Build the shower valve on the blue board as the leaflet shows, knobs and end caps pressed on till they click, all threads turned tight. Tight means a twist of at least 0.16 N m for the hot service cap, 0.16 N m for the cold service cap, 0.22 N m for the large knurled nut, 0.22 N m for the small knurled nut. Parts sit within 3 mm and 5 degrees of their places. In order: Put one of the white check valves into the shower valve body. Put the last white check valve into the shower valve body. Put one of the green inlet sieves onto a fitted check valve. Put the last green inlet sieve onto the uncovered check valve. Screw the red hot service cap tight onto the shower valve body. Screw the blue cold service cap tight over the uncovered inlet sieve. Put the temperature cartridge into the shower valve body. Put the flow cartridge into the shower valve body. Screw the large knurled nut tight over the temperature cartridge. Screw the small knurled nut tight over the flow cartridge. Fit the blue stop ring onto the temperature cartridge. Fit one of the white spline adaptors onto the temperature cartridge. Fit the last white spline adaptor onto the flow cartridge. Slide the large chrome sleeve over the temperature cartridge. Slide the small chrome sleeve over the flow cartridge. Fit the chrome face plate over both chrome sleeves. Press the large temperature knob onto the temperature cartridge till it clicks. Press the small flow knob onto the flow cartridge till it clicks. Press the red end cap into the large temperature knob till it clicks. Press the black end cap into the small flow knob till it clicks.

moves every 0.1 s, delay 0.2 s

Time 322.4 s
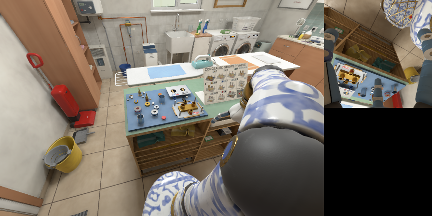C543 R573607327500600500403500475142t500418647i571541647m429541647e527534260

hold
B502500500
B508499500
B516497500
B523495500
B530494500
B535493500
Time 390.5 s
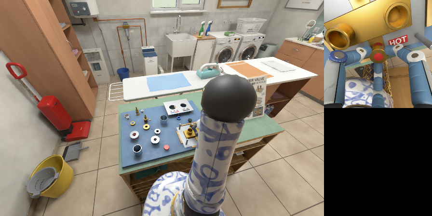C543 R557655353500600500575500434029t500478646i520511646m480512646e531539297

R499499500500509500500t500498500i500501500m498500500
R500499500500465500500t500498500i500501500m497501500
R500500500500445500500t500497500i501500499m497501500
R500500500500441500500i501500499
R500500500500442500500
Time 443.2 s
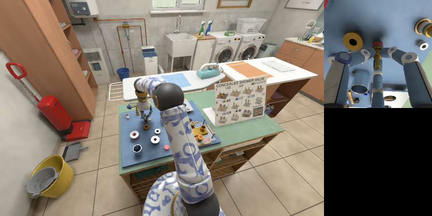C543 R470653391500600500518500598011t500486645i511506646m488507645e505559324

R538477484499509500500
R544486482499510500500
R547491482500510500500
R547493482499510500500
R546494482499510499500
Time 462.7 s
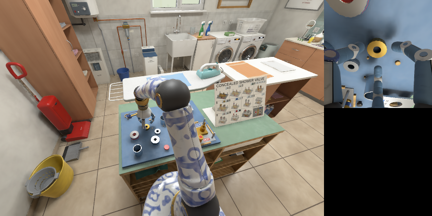C543 R472657378500600500506500600057t500464647i531518647m469518647e507553317

R501506500
R502511500
R502512500
R501511500
R500508500
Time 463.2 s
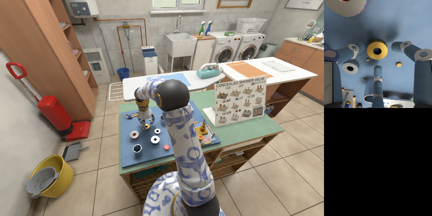C543 R472660378500600500506500600057t500464647i531518647m469518647e506554318

R500505500
hold
hold
Rt500503500i497499500m503498500
Rt500509500i492496500m508496500
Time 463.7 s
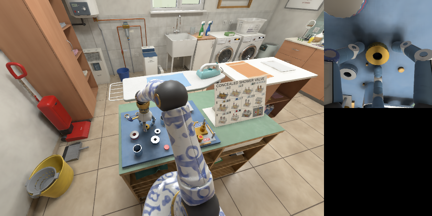C543 R472664378500600500506500600057t500464647i531518647m469518647e506555319

Rt500512500i489494500m511494500
Rt500502499i497498499m503498499
R500500500t500504498i495496497m505497497
Rt500507496i490493495m509494495
Rt500509497m510494496
Rt500509497i489493496m510494497
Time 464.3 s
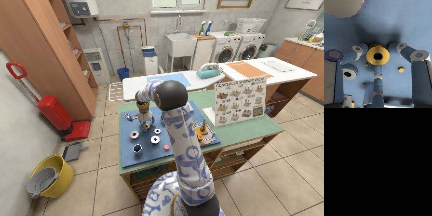C543 R472664378500600500506500600042t500471646i525515646m476514646e506555319

hold
Rm510495496
hold
R500498500
R502491499500496500500
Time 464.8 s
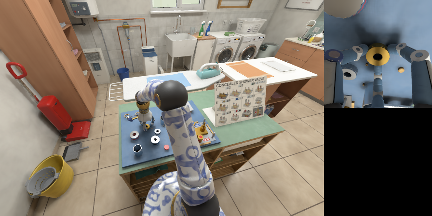C543 R472664378500600500506500600039t500472646i524514646m477513646e506555319

R506483498500491500500e511493495
R516481496499480500500
R527481495499468500500
R536482493500460500500
R541483491500455500500
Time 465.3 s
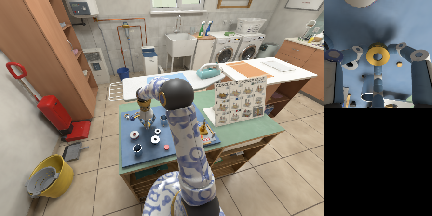C543 R476658377500600500489500599039t500472646i524514646m477513645e511552317

R543483490499453500500
R543484491499454500500
R543484491499454499500
R542484491499454499500
R542485491499454500500m509494496
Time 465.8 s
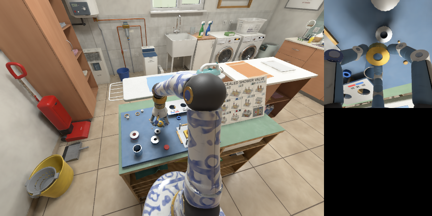C543 R498649372499600501418499558039t500472646i524514646m477513645e526544307

R543485491499454500500
R542485491499454499500
R542485492499454499500
R542485491499454500500
R540488491500457500500
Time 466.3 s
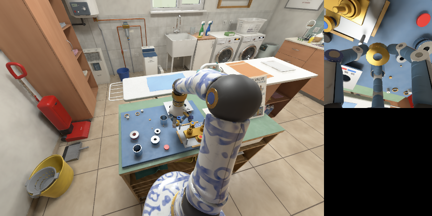C543 R522640367499600500404500473039t500472646i524514646m477513645e535539296

R533494492500464500500
R524500495499472500500
R513501498499485499500
R504500500500495499500
hold
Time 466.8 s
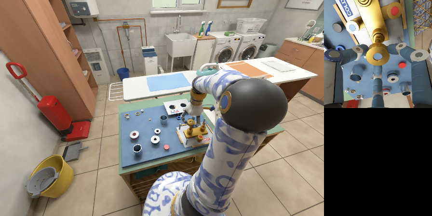C543 R542636363499600499449499414039t500472646i524514646m477513645e539537290

hold
R499503499
R497507498
R498508499
R500508500
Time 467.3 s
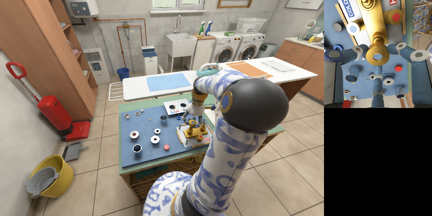C543 R542636363500600500451500413039t500472646i524514646m477513645e539537290

R500511500
R500513500
R500514500
R500513500
R500509500
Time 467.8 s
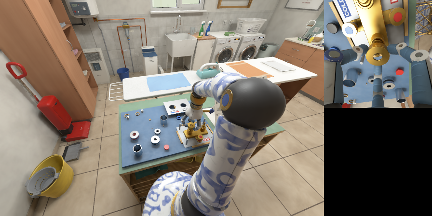C543 R542642363500600500451499413039t500472646i524514646m477513645e540538293

R500506500
R500503500
hold
hold
hold
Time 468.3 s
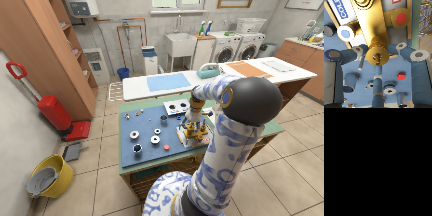C543 R542647363500600500451500413039t500472646i524514646m477513645e542539295

R500501500
R500503500
R500504500
R500504500i489492495m508495497
R500504500e505501502
R500504500
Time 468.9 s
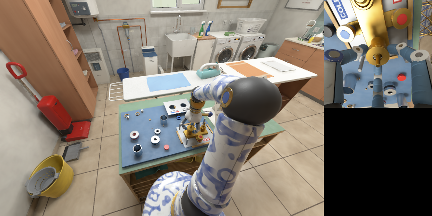C543 R542648363500600500451500413039t500472646i524514646m477513645e542540296

R501504500
R500504500
hold
hold
hold
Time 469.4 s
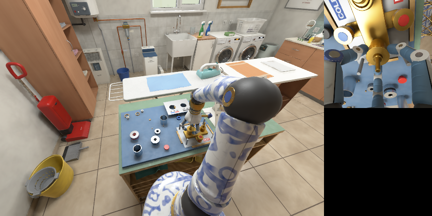C543 R542651363500600500451500413039t500472646i524513646m477513646e544540297

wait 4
R500500500500525500500
R500500500500550500500
R500500500500557499500
R499500500500558499500
R499500500500558500500i488494495m508494496
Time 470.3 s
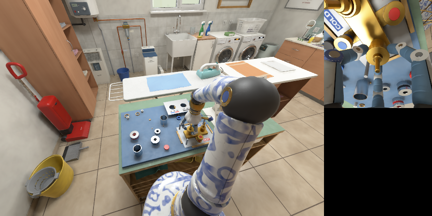C543 R542651363499600500416500446039t500472646i525513646m477513646e541540297

R500500500500558500500
R500500500500558500500
R500500500500558500500
R499500499500558500500
R499499499500558500500
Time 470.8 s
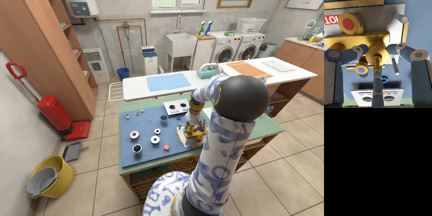C543 R542651363500600500410500543039t500472646i524513645m476513645e537540297

R499499499500558500500i491494496
R499500500500559500500
R499500500500557500500
R499499499500557500500
R499500499500557500500
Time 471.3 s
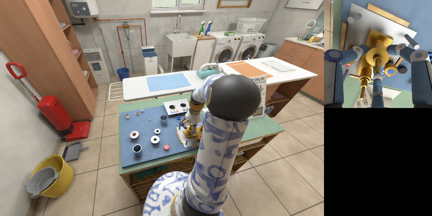C543 R542651363500600500500500600039t500472646i523514645m475513645e534539298

R498500500500557500500
R498499500500558500500
R498500500501558500500i491492495m511493496
R499500500501558500500
R499499500500558500500
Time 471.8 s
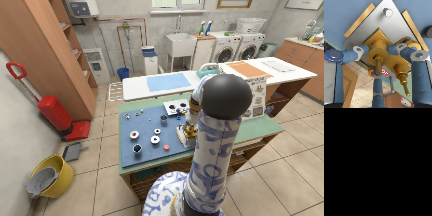C543 R542651363500600500590500544039t500473645i523514645m476514645e530540299

R498499500500558500500
R498500501500558500500t500505498i491494497m507494498
R499500501500559500500t500502499i497498499m502498499
R499500501500550499500t500499500i499500500m499500500
R499500500500507499500t500499500i500501500m498500500
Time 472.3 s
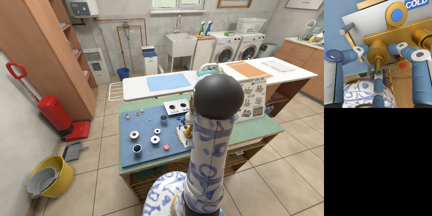C543 R542651363500600500579500438039t500473645i525514645m477515645e526540299

R499500500500464500500t500498500i501501500m498500500
R500500500500446500500m498501500
R500499500500442500500
R500499500500442501500
R500500500500442501500
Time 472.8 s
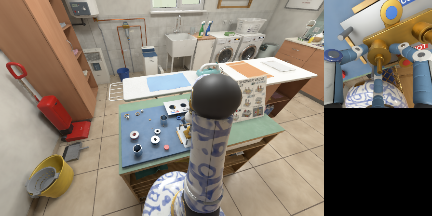C543 R542651363500600500589500454044t500471645i527516646m475515646e527540299

R500500500500442500500t500499500
R500500500500443500500i499500500
R500500500500442500500
R501500501500441500500e510500499
R500500500499442500500
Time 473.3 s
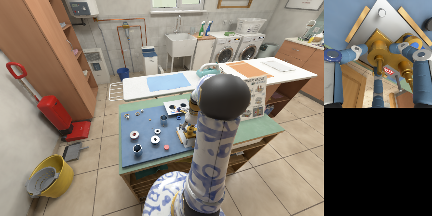C543 R542651363500600500586500551046t500470645i527516646m473516646e530539299

R500500500499443500500
R500500500500442501500i501500500
R500500500500442501500
R500500500500442500500
R500500500500442500500t500499500m499500500
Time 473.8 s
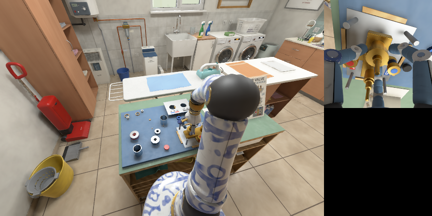C543 R542651363500600500491500600045t500470645i526516646m473516646e534539298

R500499500500443500500
R500499500500442500500
R500500500500442500500
R500500500500442500500
R500500500500442500500
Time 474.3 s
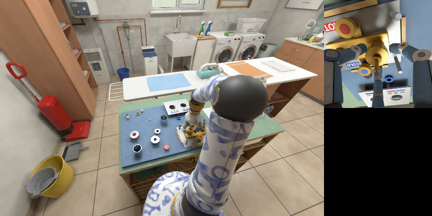C543 R542651363500600500406500535047t500469646i527516646m473516646e538540297

R500500500500442500500t500500501i499499501m501499501
R501500500500443500500t500503501i497498501m503498501
R500500500500446500500e511502499
R500500500500467500500t500504500i496498500m504498500
R500500500500489500500t500501500i498499500m501499500
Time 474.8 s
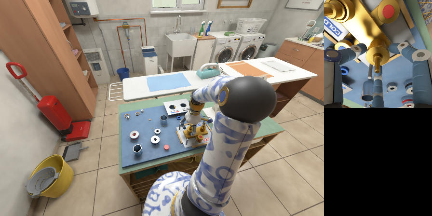C543 R542651363500600500428500431046t500469646i526515647m473515647e541540297

Rt500504498i493496497m506497497
Rt500509497i488492495m511494496
R500499500500504500500t500511496i486491493m513493494
R500499500500525500500m512493495
R500499500500548500500m511493495
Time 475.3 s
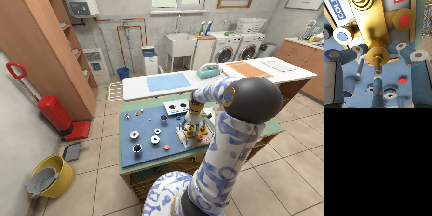C543 R542651363500600500451500413040t500471646i524514647m477513646e544540297

R500499500500556500500
R500499500500558499500i487493495
R500499500500558499500
R500499500500559500500
R500499499500558500500
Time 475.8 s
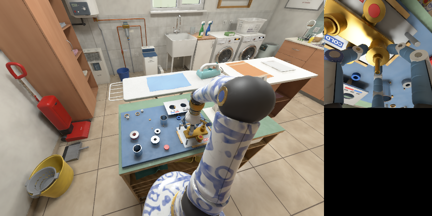C543 R542652363500600500403500477039t500472646i524513646m478513646e540540297

R500499499500558500500
R499499499500557500500
R499499499500558500500
R499499499500559500500
R499499499500558500500
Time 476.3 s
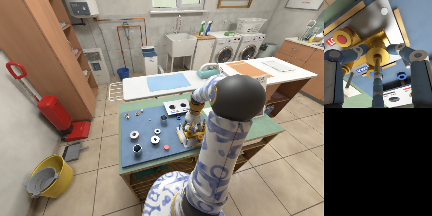C543 R542652363500600500437500577039t500472646i523513646m477513646e536540298

R499499499500558500500
R499499499500558500500
R499499500500557500500
R498499500500558500500m512491495
R498499500500557499500
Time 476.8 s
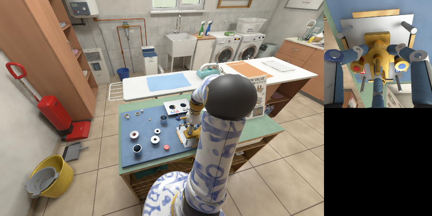C543 R542652363500600500543500590039t500472646i523514646m476513646e532540298

R498499500500557500500
R498499500500558500500
R499499500500558500500
R498499500500558499500i489490495
R498499500500558499500t500507498i492492496m510493496
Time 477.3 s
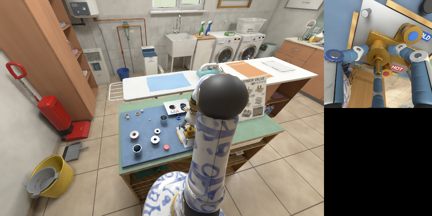C543 R542652363500600500600500501039t500473646i523515646m476513646e529540299

R499499500501558500500t500502499i497497499m503498499
R499499500501549500500t500499500i499501500m499500500
R499499500500508500500t500499500i500501500m498500500
R499500501500464500500t500498500i500502500m497500500
R500500500500445500500t500498500i501500499m497501500
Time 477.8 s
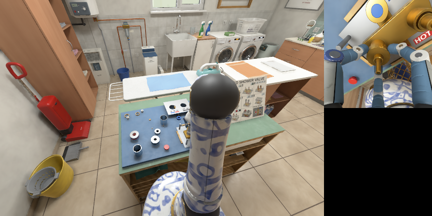C543 R542652363500600500549500413041t500472646i525515647m477515646e525540300

R500499500500442500500t500498500i501500499
R500499500500442500500m498501500
R500500500500442500500
R500500500499442500500t500499500i502500500m499501500
R500500500499443500500t500498500m499501500
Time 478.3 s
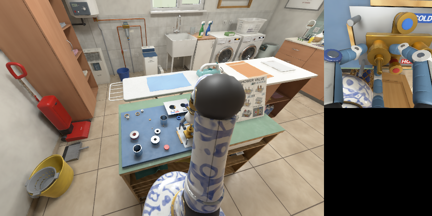C543 R542651363500600500599500487046t500469646i526517646m473515646e528540299

R500500500500443501500e510500499
R500500500500442501500
R501500500500442500500
R500500500500443500500
R500500500499442500500
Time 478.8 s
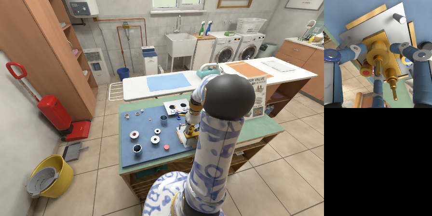C543 R542652363500600500555500584049t500467646i528517646m472516646e532539298

R501500500499442500500
R500500500500442501500
R500499500500442501500
R500499500500443500500
R500500500500443500500
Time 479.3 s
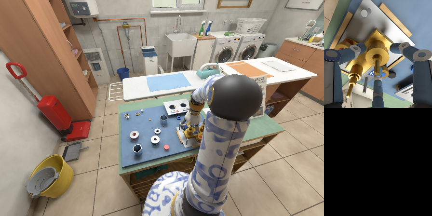C543 R542652363500600500448500586050t500467646i528517646m472516646e536540298

R500500500500442500500
R500500500500443500500
R500500500500443500500
R500500500500442500500t500502500i498498500m502499500e511501499
R501500500500441500500t500504500i497497500m504498500
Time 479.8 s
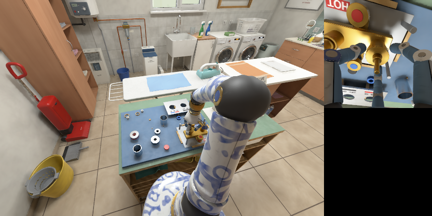C543 R542652363500600500400500492050t500467646i528517646m472516646e539540298

R501500500500446500500i497497500
R500500500500468500500t500504500i496498500m504498500
R500500500500489500500t500504500i496498500m504498500
Rt500499500i499499500m500499500
Rt500503499i495496498m505497498
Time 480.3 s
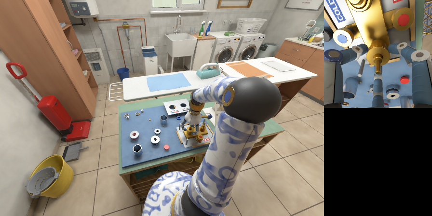C543 R542652363500600500450500414042t500471646i525515647m475515646e544540297

R499500500500504500500t500508497i489492495m511494495
R500500500500525500500t500514495i483489492m517491492
R500500500500547500500t500514494i481489491m517490492
R500499500500556500500
R500499499500558500500t500514495
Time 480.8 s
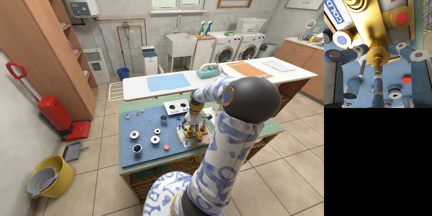C543 R542652363500600500437500423039t500472646i524514646m478514646e543540297

R500499499500558499500
R499499499500558499500
R499499499500558500500
R499499499500558500500
R499499499500559500500i484489492
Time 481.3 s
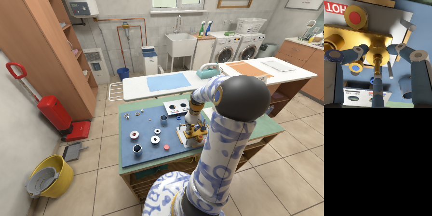C543 R542652363500600500405500532038t500472646i523513646m477512646e538540298

R499499499500558500500
R499499499500558500500
R499499499500558500500
R499499499500558500500
R498499499500558500500
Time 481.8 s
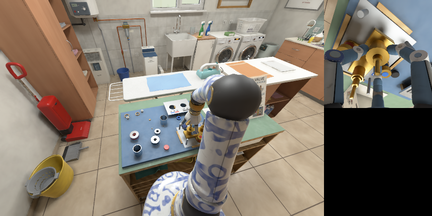C543 R542652363500600500477500597038t500472646i523514646m477513646e534540298

R498499499500558499500
R498499499500558499500
R498499500501557500500
R498499500501557500500
R498499500500557500500
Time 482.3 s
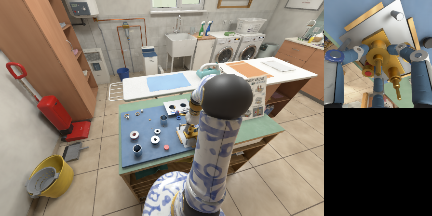C543 R542652363500600500585500553038t500473646i523514646m477514646e530540299

R498499500500557500500
R499499500500557500500
R499499500500558500500t500510496i487490494m513491494
R499499500500559500500t500503499i495497499m504497499
R499499500500551500500t500499500i500501500m499500500
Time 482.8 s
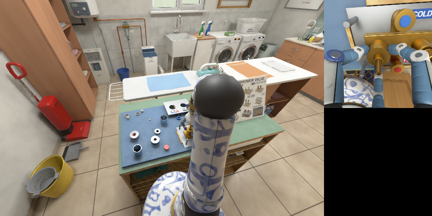C543 R542652363500600500591500458038t500474646i524514646m478514646e527540300

R499499500500508499500t500499500i500501500m498501500
R499500500500463500500t500498500i500501500m498501500
R500500500500446500500t500498500i501500500m498501500
R500500500500443500500t500497500i502499499m497501500
R500500500500441500500m498501500
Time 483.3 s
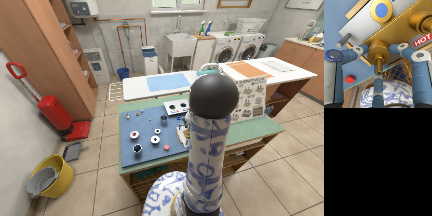C543 R542652363500600500570500428043t500471646i526517647m476515646e526540300

R500499500500441500500i501500499
R500499500500442501500m499501500e511500499
R500500500499442501500t500499500m498500500
R501500500500442500500
R500500500500442500500m499500500
